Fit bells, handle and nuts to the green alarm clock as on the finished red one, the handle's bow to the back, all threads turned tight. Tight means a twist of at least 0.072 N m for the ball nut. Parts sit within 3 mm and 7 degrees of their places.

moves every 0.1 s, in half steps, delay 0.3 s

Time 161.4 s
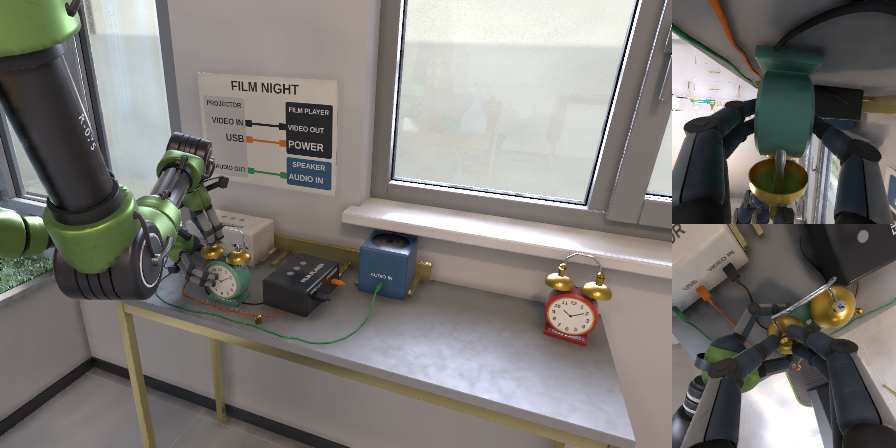C523 R430607481519596518572499431010t500487646i512511647m488516646e431566373 L434629480584542465539500592044t500530645i512469646m488470646e343570414

R500498500t500499500m500496500
R500498500499504501500t500501500m500499500
R500500500499542501500t500507497i500495498m500496498
R499500501499584501500t500512495i500490496m500492496
R496500501500616500500t500512495m500491496
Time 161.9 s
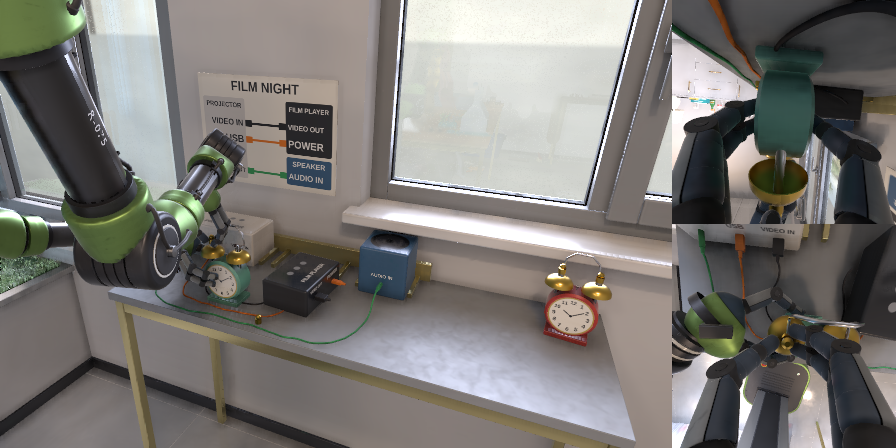C523 R430607481505596526598500482010t500486645i512513647m488513647e435564378 L434629480584542465539500592044t500530645i512469646m488470646e343570414

R497498503500626500500t500509496i500493497m500494498
R499498501501628499500t500510496i500492497m500494498
R500498503503622500500t500508496i500494497m500495498
R499498501504588499500t500503499i500498499m500498499 Lm500524493
R499498501503540500500t500499500i500501500m500501500
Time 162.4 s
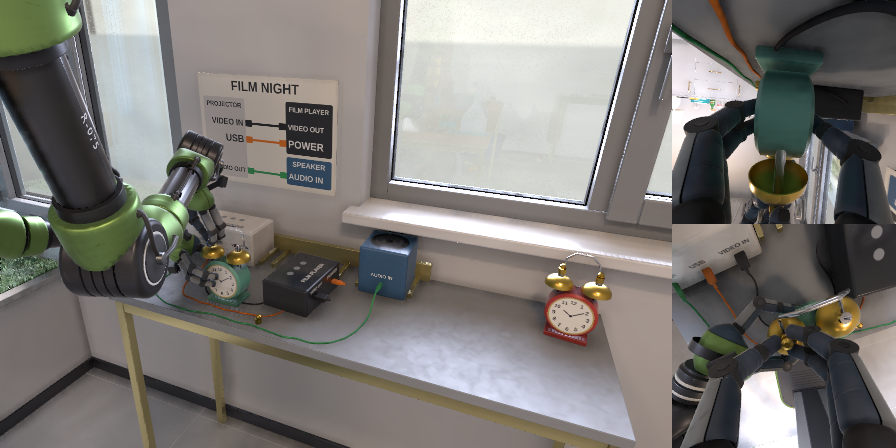C523 R430607481518597518573499431003t500490644i512510646m488510645e432566374 L434629480584541465539500592044t500530645i512469646m488469646e343570414

R499498496501474499500t500498500i500502500m500502500
R499498493500420500500m500502500
R500498492501386499500
R503498494500374500500m500500499
R504498496501372501500m500499500
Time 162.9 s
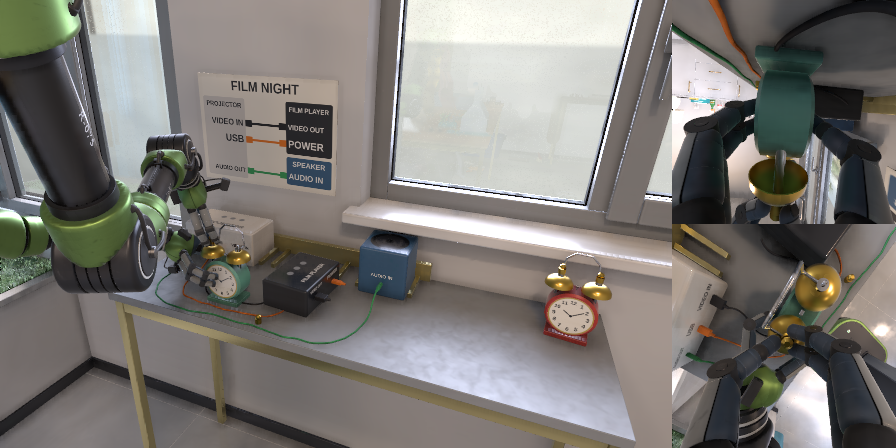C523 R430607482524597508530500405007t500488644i512513646m488511645e429565375 L434629480584541465539500592044t500530645i512469646m488470646e343570414

R504498499501378501500t500497501i500501500m500499501
R501498499501412501500m500499502
Rt500498501m500498501
Rm500496500
R500500500500504500500t500503499i500498499m500498499
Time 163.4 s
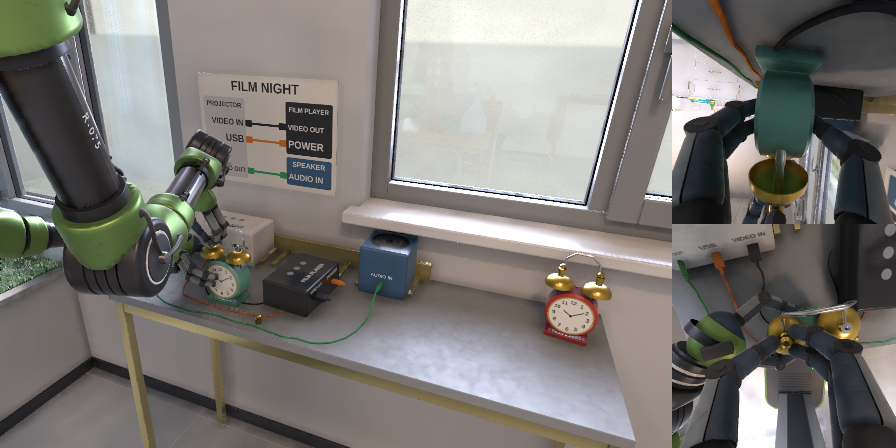C523 R430607481510597524593500462009t500486645i512514646m488512645e434565376 L434629480584542465539500592044t500530645i512469646m488470646e343570414

R501500501500542500500t500509497i500493498m500494498
R500500503500584500500t500514494i500489496m500490495
R497500503499616501500
R497498503500626500500t500507497i500494498m500494498
R499498504500628500500t500507497i500494498
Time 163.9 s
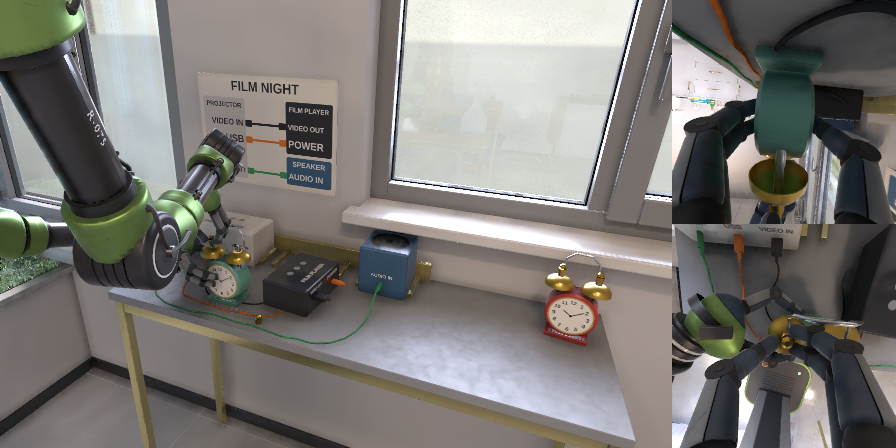C523 R430607481506596526597500476007t500488644i512513646m488511646e435565377 L434629480584542465539500592044t500530645i512469646m488470646e343570414

R499498504503622500500t500506498i500495499
R499498504504588499500t500502499i500498499m500499499
R499498501504540499500t500499500i500501500m500501500
R500498497501472499500m500502500
R502498493499418499500t500499500i500500499
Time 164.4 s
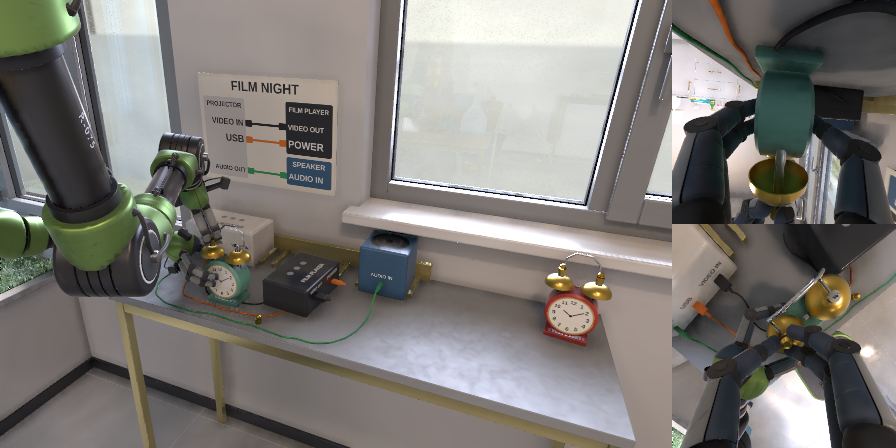C523 R430607481523597510542499409003t500489644i512511646m488506645e430565375 L434629480584541465539500592044t500530645i512469646m488470646e343570414

R503500492499384499500m500500499
R503500494500374500500
R504498496501370501500
R503498497501376501500t500498501i500502501m500504502
R501496499503412503500t500503499i500497499m500501501
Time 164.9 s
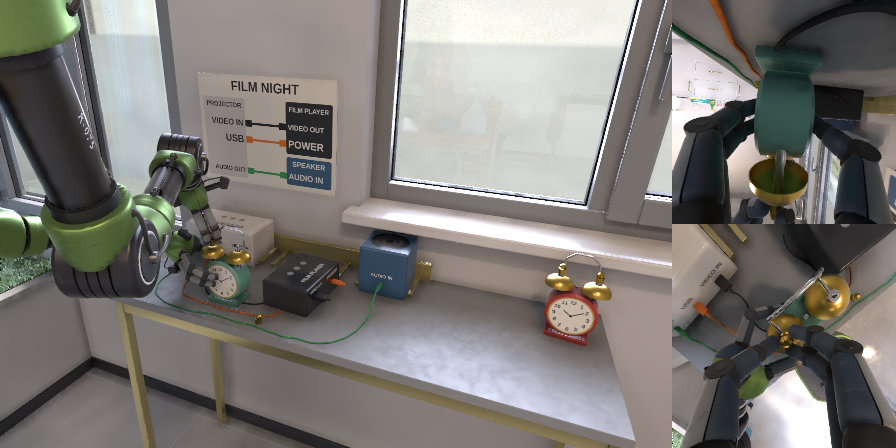C523 R430607481522597514558499419006t500487644i512513646m488508645e430566373 L434629480584541465539500592044t500530645i512469646m488470646e343570414

Rt500508497i500493498m500496499
Rt500512495i500490497m500492497
R500500500500502500500i500491497m500492497
R500500503499540499500t500509496i500491497m500491497
R500500503499582499500
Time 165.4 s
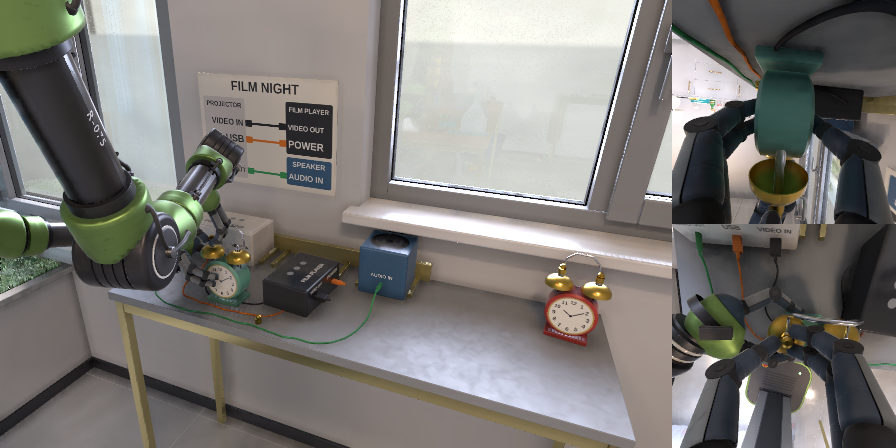C523 R430607481505596526598500480005t500489643i512513645m488509645e435564378 L434629480584542465539500592044t500530645i512469646m488470646e343570414

R499498504499614501500t500509496
R499498504501626501500i500491496
R499498504501628501500t500510496m500494497
R499498504503622500500t500507497i500493498m500495498
R500498503503588500500t500503499i500498499m500499499
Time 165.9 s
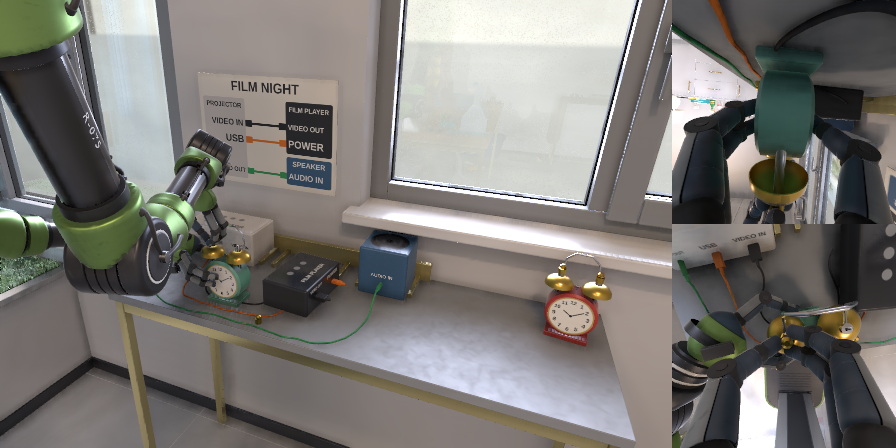C523 R430607481514597521584499446001t500490643i512511645m488506645e433565375 L434629480584542465539500592044t500530645i512469646m488470646e343570415

R500498500501540499500t500499500i500501500m500501500
R499498496501472499500t500498500i500502500m500502500
R502500493499418499500m500501500
R503500492500386500500
R503500494500374500500
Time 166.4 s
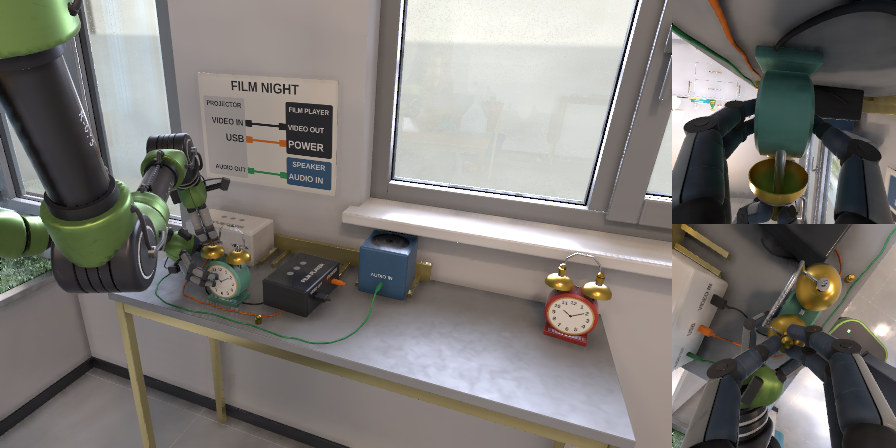C523 R430607482525597507525500403003t500490643i512512646m488508645e428565376 L434629480584541464539500592044t500530645i512469646m488470646e343570415

R501498496501370501500i500499500
R503498497501376501500t500496502i500497501m500504502
R501496499503412503500t500498501i500499500m500502501
Rt500504499i500496498m500497499
R500498500500484503500t500511495i500492496m500490496
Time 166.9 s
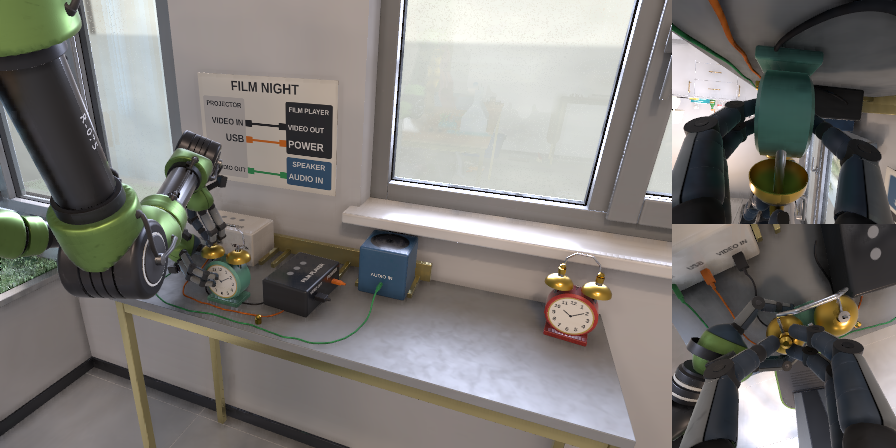C523 R430607481515597521584499445007t500487643i512514646m488508645e432566374 L434629480584542465539500592044t500530645i512469646m488470646e343570415

R499500499499502501500t500512495i500491496m500489496
R497500500499540501500i500491497m500489496
R496498501500582500500t500505499i500495499m500493498
R496498501500614500500
R497498503500626500500t500506498i500495498m500492497
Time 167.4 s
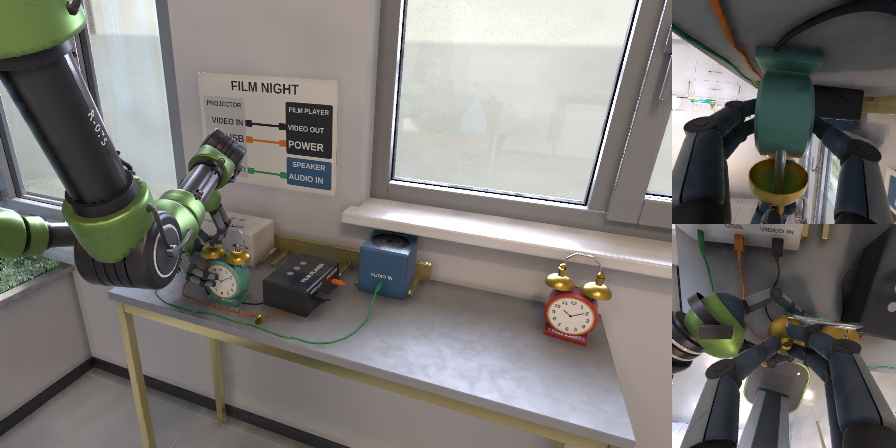C523 R430607481505596526598500481004t500489643i512511645m488509646e435564378 L434629480584542465539500592044t500530645i512469646m488470646e343570414

R499500504501630501500t500508496i500494497m500491496
R497500506503622500500t500510496i500493497
R499498504503588500500i500493497m500493497
Rt500510496i500492497m500492497
R499498499501516499500
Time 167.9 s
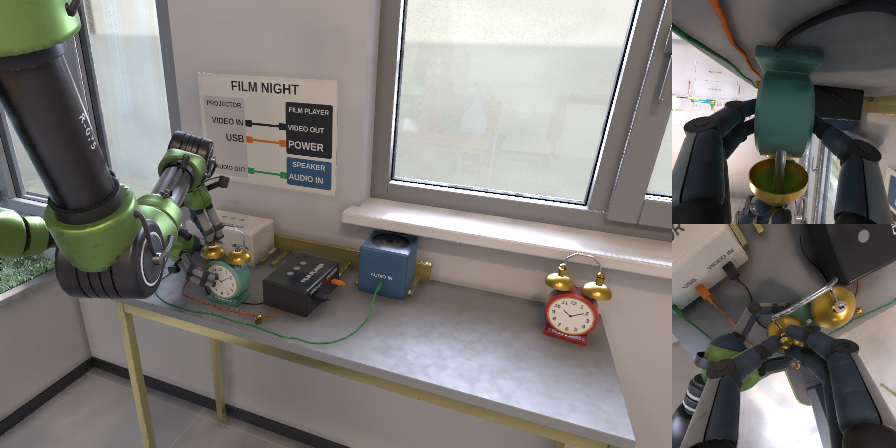C523 R430607481521597514558499419002t500489643i512510645m488507645e431566374 L434629480584542464539500592044t500530645i512469646m488470646e343570415

hold
hold
hold
Rt500507497i500493497m500493497
R500500497500498500500t500502499i500498499m500498499
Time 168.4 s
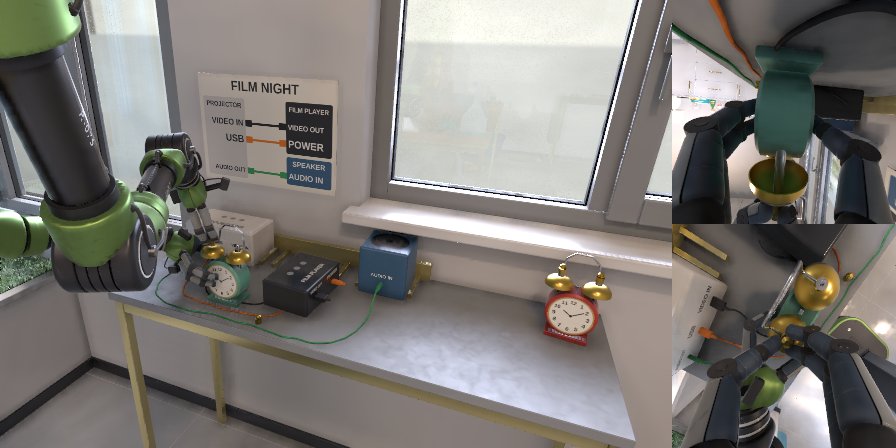C523 R430607482525597506524500403001t500490643i512510646m488507646e428565376 L434629480584542464539500592044t500530645i512469646m488470646e343570414

R500500497500480497500t500499500i500501500m500501500
R500500497499458496500t500498500i500502500m500502500
R503500497497430491500t500497500i500503500m500504500
R504500499497410491500t500497500
R506500497497400489500t500498500i500502500m500504501
R506500500499404490500t500501500m500503501
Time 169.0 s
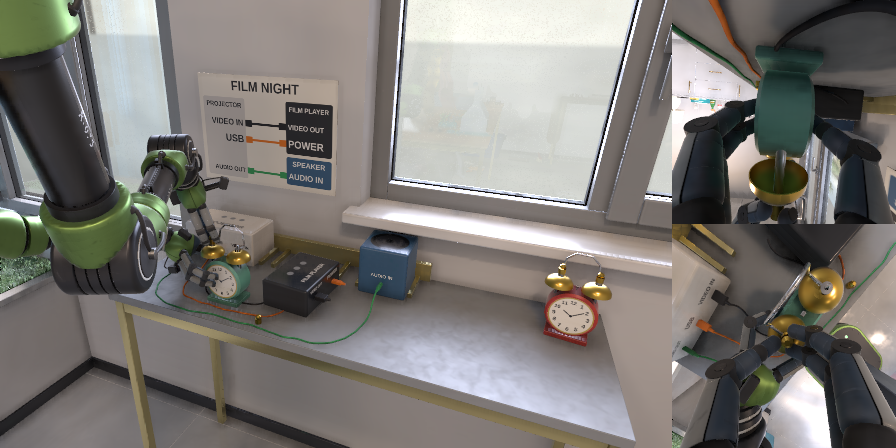C523 R430607482526596510538499407005t500488643i512513646m488508645e429565375 L434629480584542464539500592044t500530645i512469646m488470646e343570414

R504500501499432493500t500501500
R503498503500464497500
hold
hold
Rm500498499
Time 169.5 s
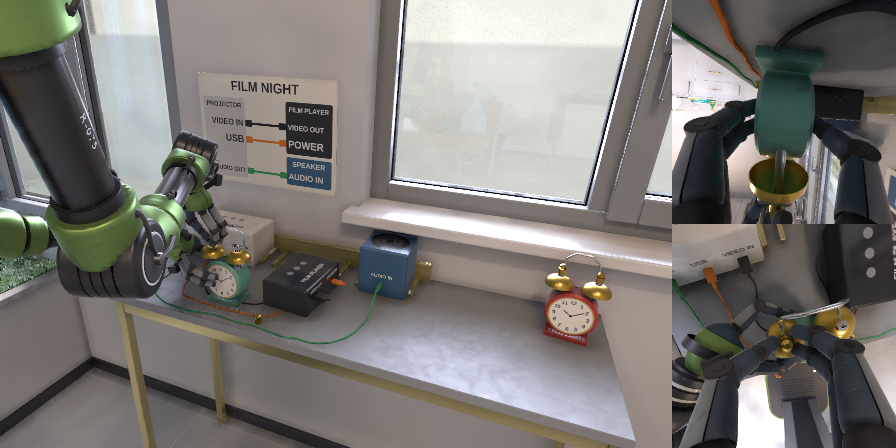C523 R431607482522595523585493447011t500487643i512515646m488514646e432566374 L434629480584542464539500592044t500530645i512469646m488470646e343570415

Rm500497499
hold
Rm500497499
Rm500496498
R500502500t500500502i500496500m500499500
Rm500501500
Rt500501501i500495500
Rt500504500i500495500
Rt500504500i500495500
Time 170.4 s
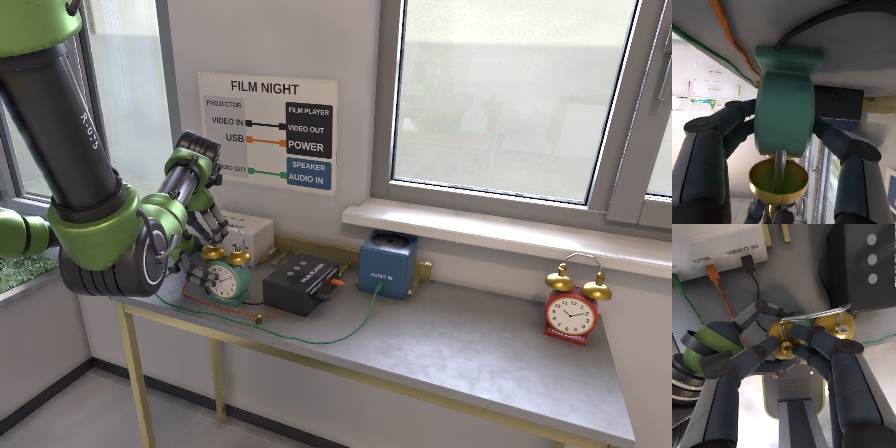C523 R431607482521595524586493449010t500487645i512514646m488514646e432566374 L434629480584542464539500592044t500530645i512469646m488470646e343570415

Rt500504500i500495500
Rt500501500i500499500
Rt500509496i500494497m500492497
Rt500518490i500487493m500484494
Rt500525485i500482490m500479491
